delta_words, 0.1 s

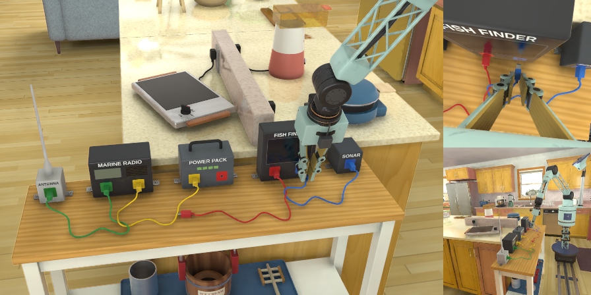R 266 855 1243, -5 97 26, 98 0 17, 14. Base. Camera 916, 1 53 85, 100 -1 0

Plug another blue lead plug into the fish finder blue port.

R up 1 away 3 tipaway 0 close 14 B500500500
